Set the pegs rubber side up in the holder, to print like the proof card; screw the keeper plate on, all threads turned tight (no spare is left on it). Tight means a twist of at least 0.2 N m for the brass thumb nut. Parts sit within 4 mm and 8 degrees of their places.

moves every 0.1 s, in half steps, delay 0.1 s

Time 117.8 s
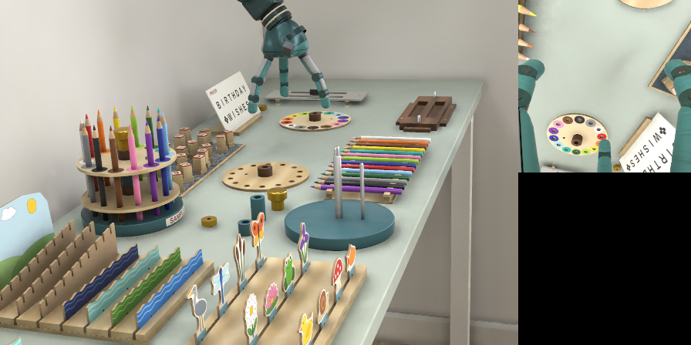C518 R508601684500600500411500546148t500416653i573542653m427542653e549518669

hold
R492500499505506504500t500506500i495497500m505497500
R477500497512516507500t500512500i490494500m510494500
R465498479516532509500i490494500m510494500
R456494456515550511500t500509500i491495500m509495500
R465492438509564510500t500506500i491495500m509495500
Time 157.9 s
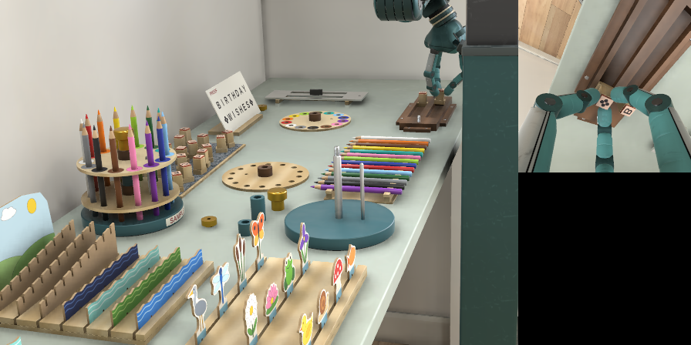C518 R599614742489599504407488534016t500485651i515509652m486508652e566553684

R501504498500500496500i487495494m513495494
R496506500503500488500i488495494m513495494
R492506503504500484500t500506497i487495494m513495494
R491506505505502483500i487495494m513495494
R495506507498502490500i487495494m513495494
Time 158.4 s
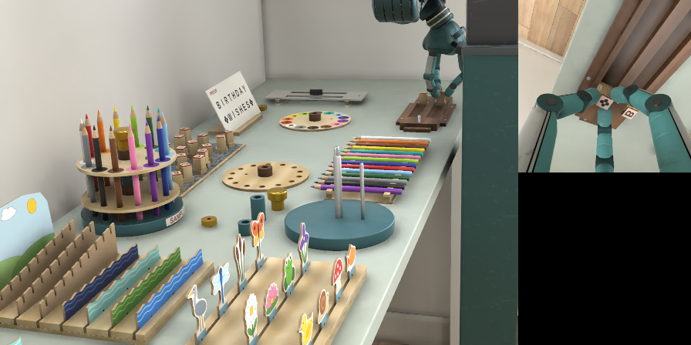C518 R599615743496600506406494534016t500485652i515509652m486508652e564553682

R500506511489500500500i487495494m513495493
R502502510490500504500i488495494m513495493
R502502505495500502500i488495494m513495493
Ri487495494m513495494
Ri487495494m513495494
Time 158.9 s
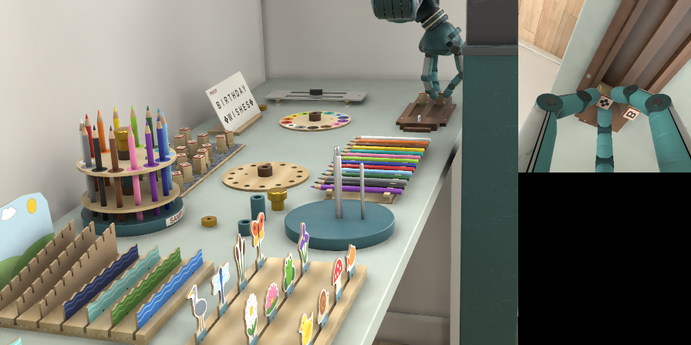C518 R598616744499600501406498534016t500485652i515509652m486508652e565552686

Rt500505498i488496495m511496495
Rt500502499i495498498m505498498
Rt500499500i501500500m500500499
Rt500499500m499500500
Rt500498500i501501500m499501500
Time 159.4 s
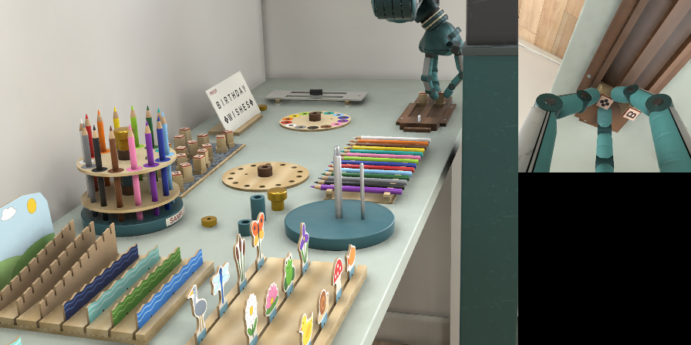C518 R598616744499600501406499534018t500484652i516509653m485509653e565552687

Rt500498500i502501500m498501500
Rt500498500
hold
Rt500499500m499501500
R500492500t500498501
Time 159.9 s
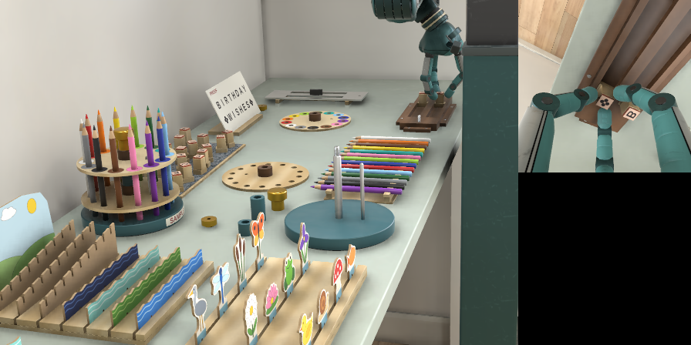C518 R598616744499600501406499534023t500481652i518511653m483510652e565552686

R498482499
R498472499
R498466499t500499500
R490470494500496500500
R478484486500488500500
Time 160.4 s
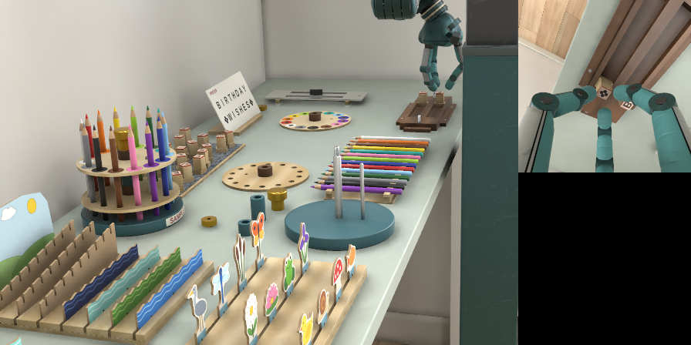C518 R598610744499600501406499534025t500479653i519511653m482510652e564552686

R456494471500480500500
R436496460500472500500
R416498448500464500500
R402498440500458500500
R395498435500456500500
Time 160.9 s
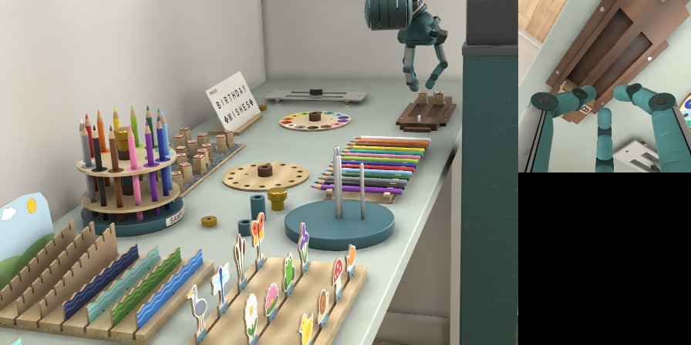C518 R583609735499600501401499511025t500479652i519511653m482510653e559555673

R395500435500454500500
R394500436499454502500
R394500436499454502500
R394500436499456502500
R392502436499456502500
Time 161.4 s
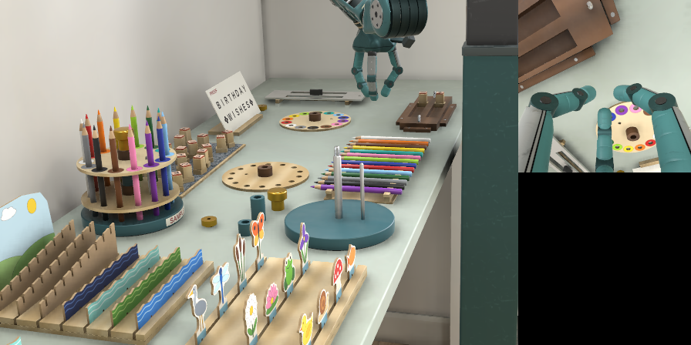C518 R555608718500600501405500470025t500479652i519511653m482510653e561555652

R392502436499454502500
R392502436499454502500
R392502436498454504500
R391504435497454503500
R391504435497454501500
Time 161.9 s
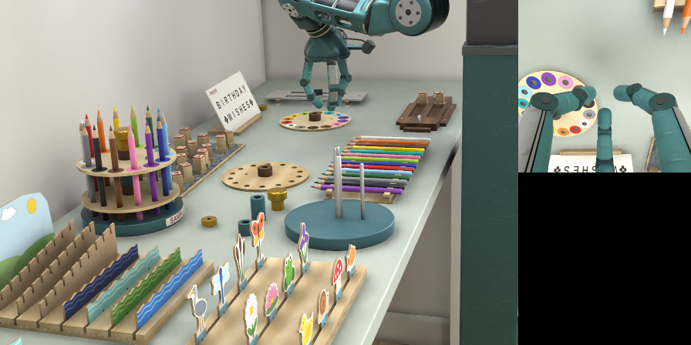C518 R528608701500600501425500434025t500479652i519511653m482510653e570555653

R391502435499456502500
R391502435499456502500
R391504435497454501500
R391504435497454501500
R389502434497454501500
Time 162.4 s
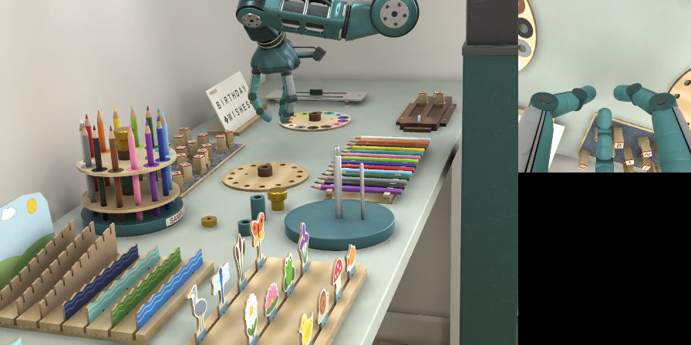C518 R500609684500600500457501410025t500479652i519511653m482510653e560556662

R391502435499454502500
R392504436499454502500
R392504436500454500500
R392502436498456499500
R392502436497456501500
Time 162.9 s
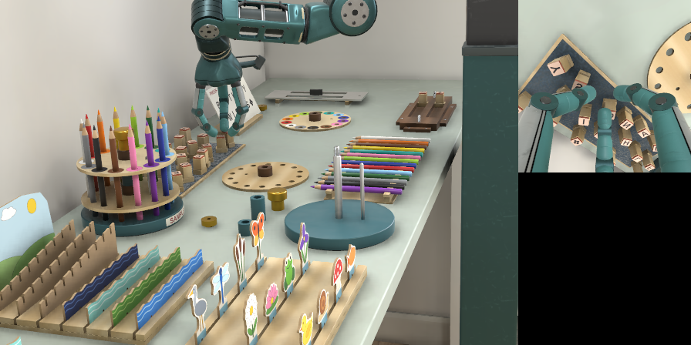C518 R475610669500600501493501400025t500479652i519511653m482510653e539554659

R394504436499454502500
R400504439499456502500
R408504444499460502500
R420504452499466502500
R436506460499472502500
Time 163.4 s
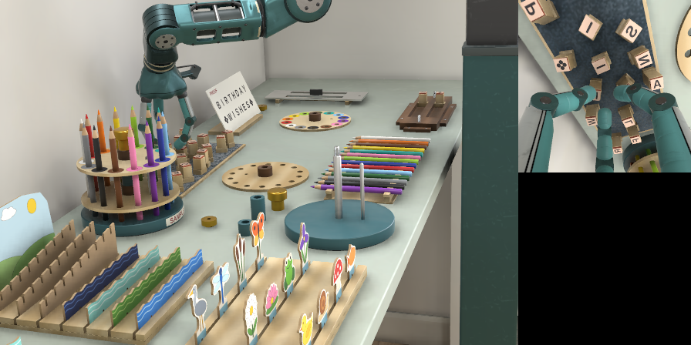C518 R446611651501600500535500406025t500479652i519511653m482510653e517545652

R451506471499480502500
R467504480499486502500
R480502490499492502500
R493500497
R499500502500500500500
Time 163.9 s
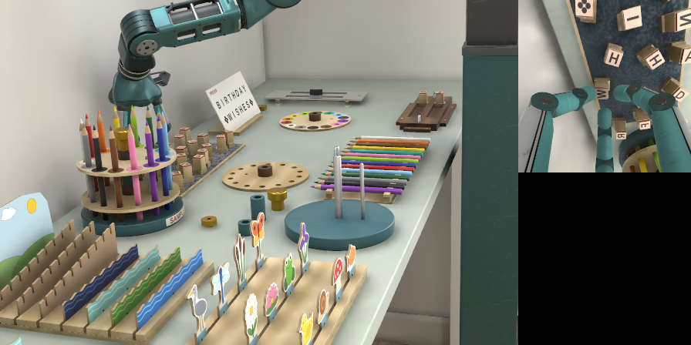C518 R437612645500600500548500412025t500479652i519511653m482510653e507538647

hold
hold
R500504504500504500500t500499500m499501500
R499508508500508500500i501500500
R500512506
R499514502
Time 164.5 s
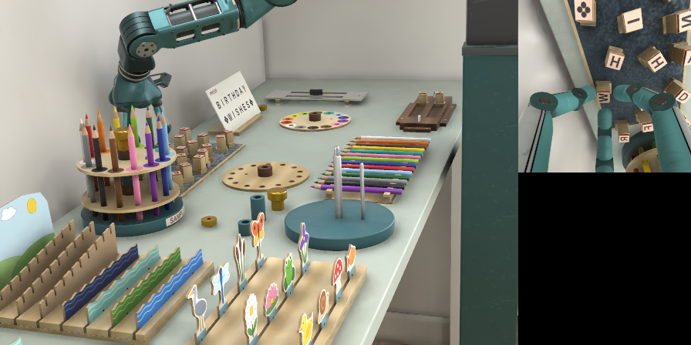C518 R437614646500600500545500411027t500478653i519511653m481511653e506537647

R500514500
R500510500
R500506500
hold
hold
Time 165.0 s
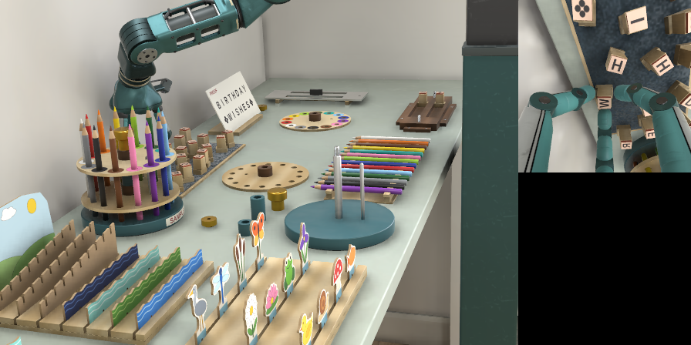C518 R436616646500600500545500411027t500478653i519511653m481511653e504536647

Rt500503500i497498500m503499500
Rt500505500i495497500m504497500
Rt500505500
Rt500505500i495497500m505497500
Rt500500499i499499499m505497500
Rt500503499i496498498m503499499
Rt500506497i492495495m506496496
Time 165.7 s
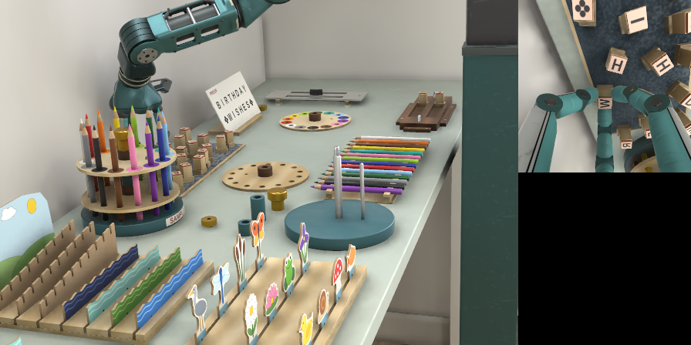C518 R436616646500600500545500411019t500482653i516509654m485509653e504536647

Rt500508497i490494495m507496495
hold
Ri491495496
Rm506497497
hold
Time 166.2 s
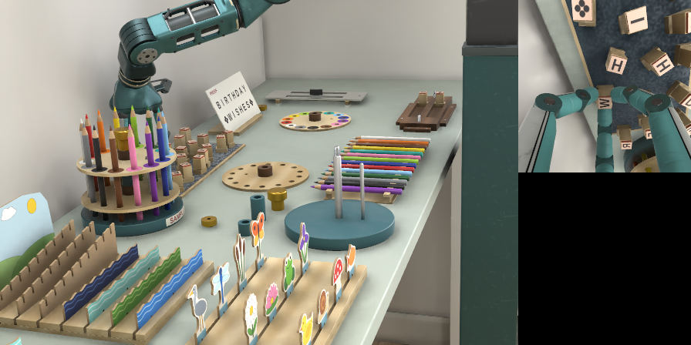C518 R437616646500600500545500411017t500482653i515509652m487508652e504536647

hold
R500484500
R500468500
R500452500
R504448502
R516462509i492494496
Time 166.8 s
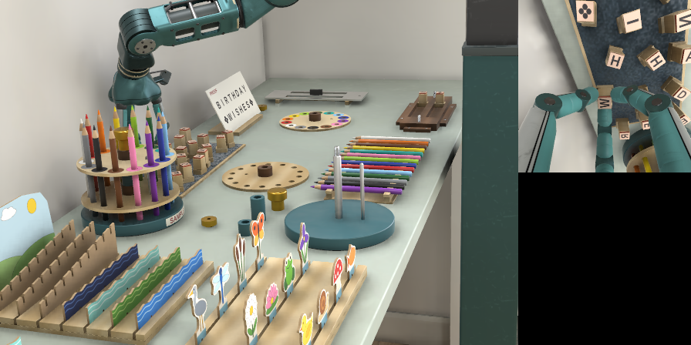C518 R437610646500600500545500411017t500482653i515509653m487508652e506538648

R532482518t500508497i491493496m506496497
R554492531i492494496m505496497
R567492541499506502500i492494496
R554494557490526509500i492493495m506496497
R531496565479548515500t500509496i491492495m507495497
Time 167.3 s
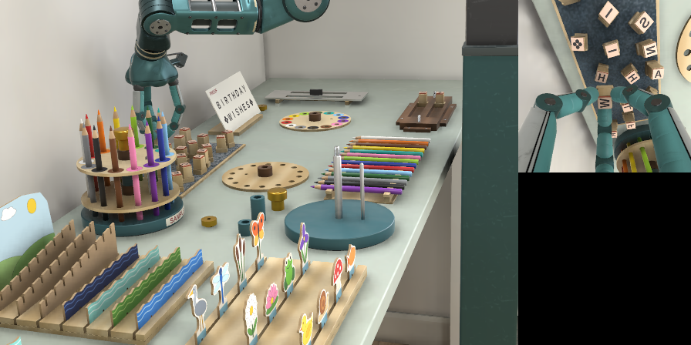C518 R445605651500600500545500411017t500483653i515509653m487508652e519546652

R527500565472568514500t500508496i492493495m506496497
R538502559470582509500t500507497i493493496m505496498
R561500551471588501500i493493496m505496497
R583498545475590498500t500508497i492493496m506496497
R596500544477588503500t500509496i491492495m507495496
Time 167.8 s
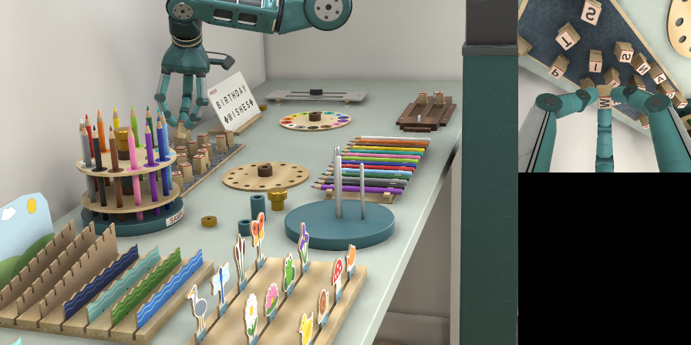C518 R457604667484597482485480403017t500483653i515509653m486508652e530551661

R604500548480588511500i490491494m508494495
R609500550482588518500t500510495i489491494m508494495
R612500549483588521500i489491494m508494496
R609502545483590519500i489491494m508494496
R602502542483590515500i489491494m508494496
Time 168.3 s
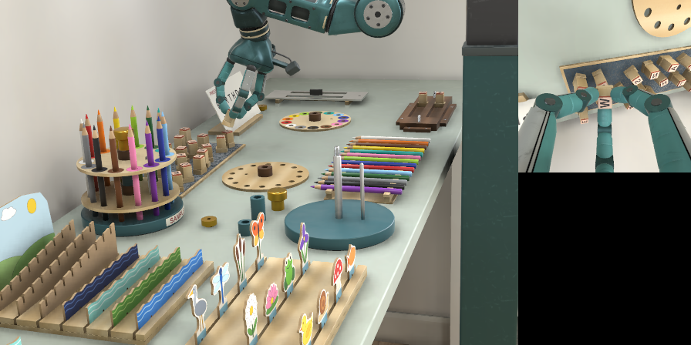C518 R481604678461591485429460441016t500483652i515509653m487508652e557556662

R586502544482590512500i489491494m508494496
R569502548480590511500i489490494m508494496
R554502553478590510500i489490494m508494496
R549502555476590512500i490490494m508494496
R555502549475588513500i490490494m508494496
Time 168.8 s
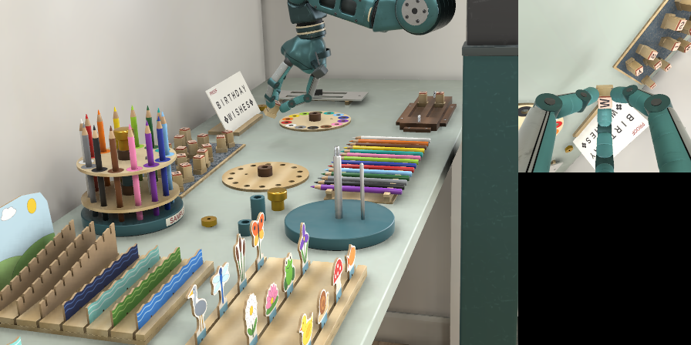C518 R504604693447584512420445524016t500483652i515509653m487508652e573554650

R564502540475588513500i490490494m508494496
R577500528477590508500i490490494m508495496
R587500521481592503500i490490494m507495496
R592500519487592495500t500508497i491491495m506496497
R592500523490592487500t500507497i492492495m504496497
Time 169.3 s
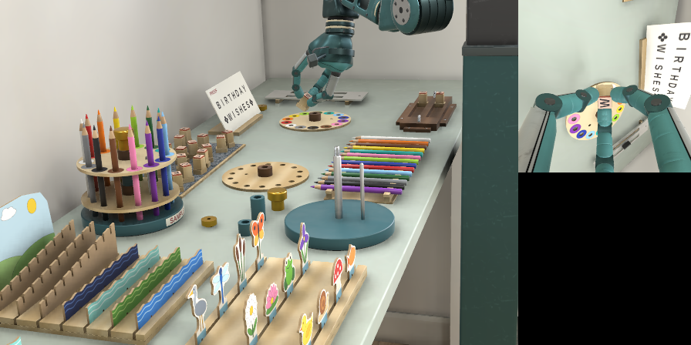C518 R523604703458584535471452583016t500483652i515509653m487508652e569552637

R586500534489592489500i492492495m504496497
R576502540488592497500i493492496m504497498
R572502550487592505500t500508496i493492495m504497498
R574502552487592510500i493492495m504497498
R578502558486592512500i493492496m504497498
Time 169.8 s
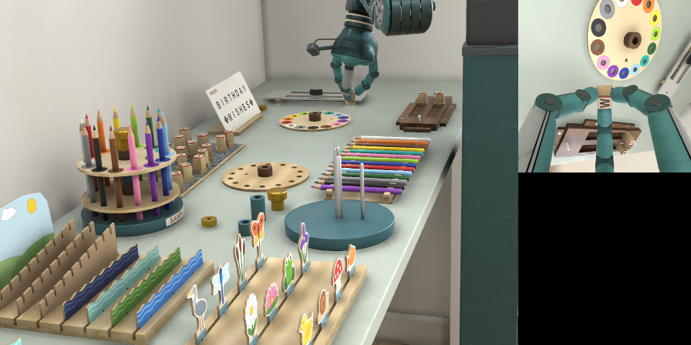C518 R545604712496590543542462582017t500483652i515509653m486508652e559552636

R580502562486592514500i493492496m504497498
R587502562485590515500i493492496m504497498
R589502561483588519500i492492496m504497498
R593502567484588522500i492492496m504497498
R594502570489588521500i493492496m504497498
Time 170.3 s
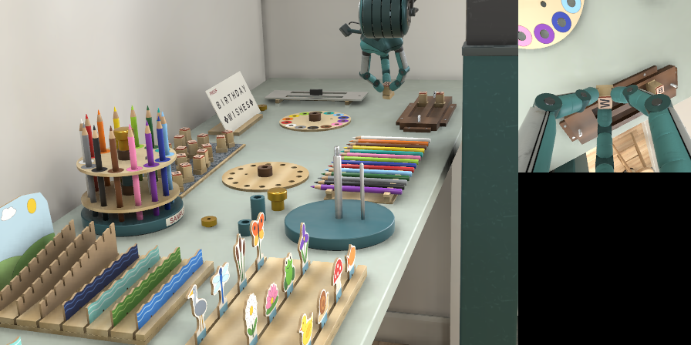C518 R567605727513596525594481527017t500483652i515509653m486508652e555556656

R593502563495588522500t500509496i492491495m504496498
R588502550499588523500i491490494m506496497
R574502524499580523500t500510496i490490494m507495497
R558502500494568524500i490489493m507494496
R537502483493554521500i490489493m507495496
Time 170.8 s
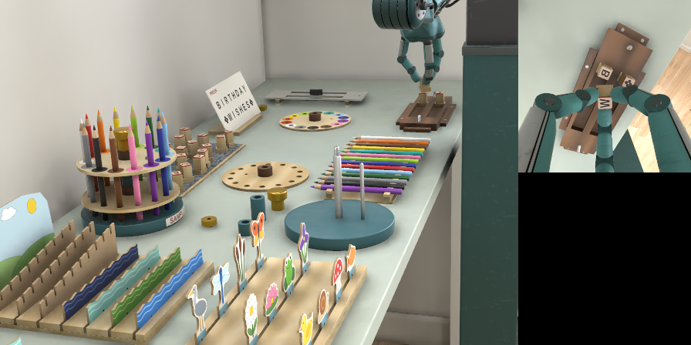C518 R590606741505599511588501453017t500483652i515509653m487508652e565555672

R524500478494542519500t500507497i493492496m503497498
R512500477496528516500i493492496m503497498
R507502483496516509500i493492496m503497498
R502516490498508504500t501508496i493492495m503497498
R499530497i493492495m503497498
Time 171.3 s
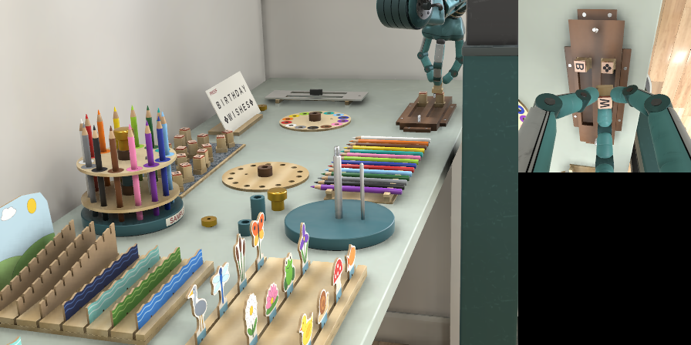C518 R596606736491599507566511426017t500483652i515509653m486508652e567555672

R498532499i493492495m503497498
R500526500i492492496m503497499
R500516500i492492496m503497499
Ri492492496m503497499
Ri492492496m504496498
